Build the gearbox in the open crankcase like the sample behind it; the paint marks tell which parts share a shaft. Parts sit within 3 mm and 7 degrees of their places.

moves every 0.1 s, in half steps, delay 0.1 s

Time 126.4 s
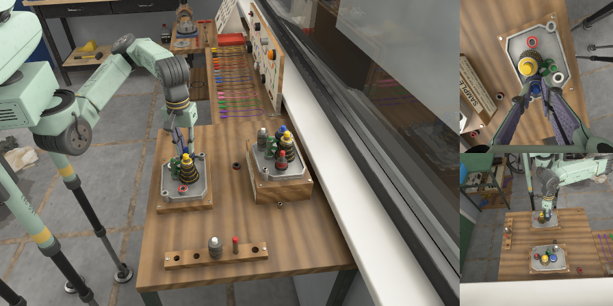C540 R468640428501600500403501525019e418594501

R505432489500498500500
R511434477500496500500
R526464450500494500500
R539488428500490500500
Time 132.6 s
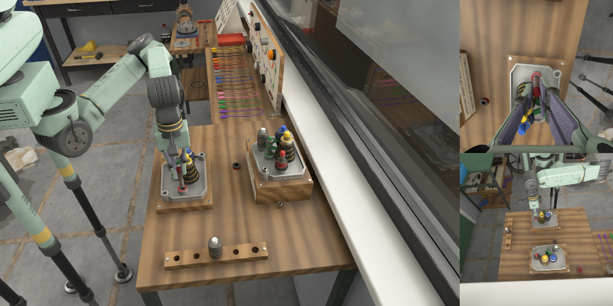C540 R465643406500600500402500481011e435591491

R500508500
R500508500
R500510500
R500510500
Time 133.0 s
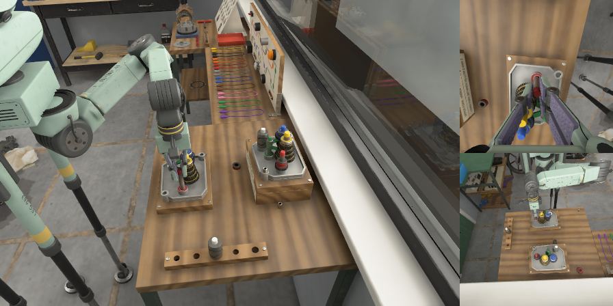C540 R465645406500600500402500481011e436592491

R500510500
R500508500
R500508500
R500508500
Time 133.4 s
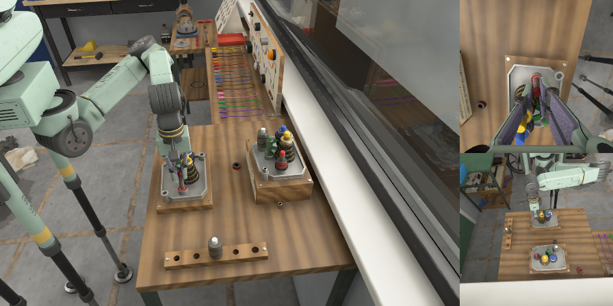C540 R465647406500600500402500481011e436593491

R500506500
hold
hold
hold
R500500500500500500510
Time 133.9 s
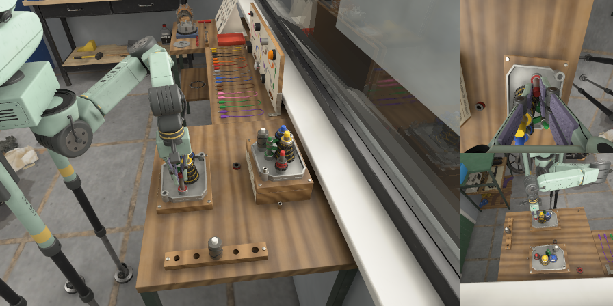C540 R465648406500600500402500481011e436593491

R500500500500500500508
hold
hold
hold
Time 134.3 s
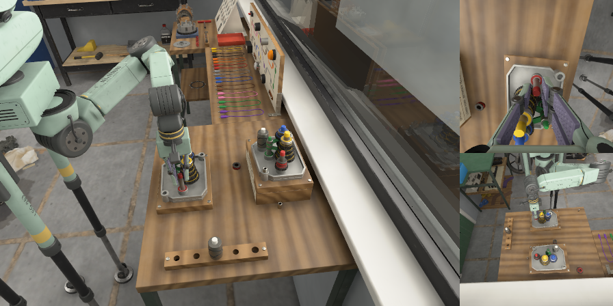C540 R465648406500600500402500481020e436593491

hold
hold
R500476500
R500452500
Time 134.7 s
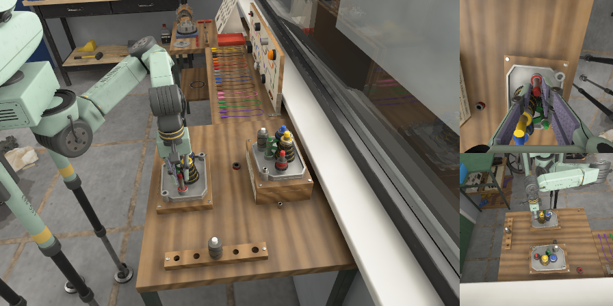C540 R465647406500600500402500481020e436593491

R502430501
R505420504
R516434521500494500500
R534454541500488500500
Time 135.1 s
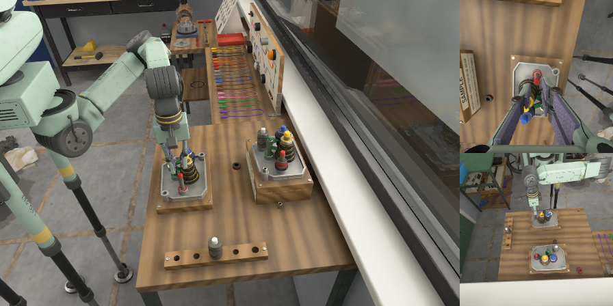C540 R466632407500600500402500480020e433587490

R550482562501482503500
R562500579502476501506
R568514586500474500500
R570518586500474500511
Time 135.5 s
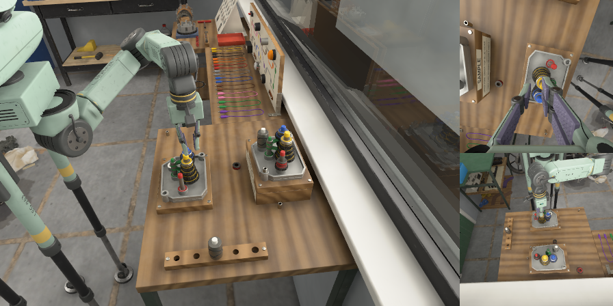C540 R478629421500600500406500466021e428589494

R573520584501474498500
R574522582501474498506
R577522581503474499500
R577522575503474499508
